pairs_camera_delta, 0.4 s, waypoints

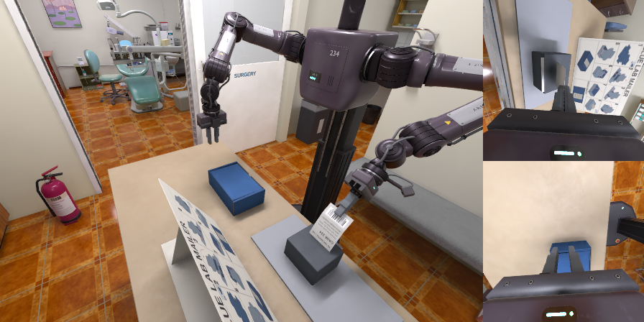R -121 -89 921, -3 82 56, 86 -27 44, 20. L 277 144 608, -62 78 9, -58 -38 -72, 0. Base. Camera 635, 2 -82 -57

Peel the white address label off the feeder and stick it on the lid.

R: position x=+0 y=+0 z=+0 | L: position x=-19 y=-40 z=-5 | base forward=+0 left=+0 turn_left=+0.0
